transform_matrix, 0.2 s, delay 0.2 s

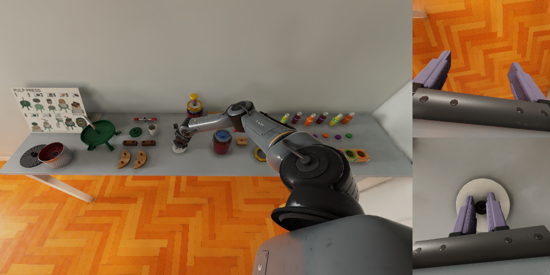R 560 -522 28, 38 -20 -90, -47 -88 0, 21. L 564 343 150, 11 -9 -99, 8 -99 10, 94. Base. Head -68 54. Camera 188 -68 875, 22 -55 -81, -93 -38 0
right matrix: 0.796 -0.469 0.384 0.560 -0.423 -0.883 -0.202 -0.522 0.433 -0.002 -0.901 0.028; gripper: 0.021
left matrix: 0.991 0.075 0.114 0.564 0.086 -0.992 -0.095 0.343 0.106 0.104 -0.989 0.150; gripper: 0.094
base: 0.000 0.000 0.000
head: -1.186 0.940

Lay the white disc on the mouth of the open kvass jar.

right matrix: 0.791 -0.476 0.385 0.557 -0.426 -0.879 -0.213 -0.523 0.439 0.004 -0.898 0.045; gripper: 0.011
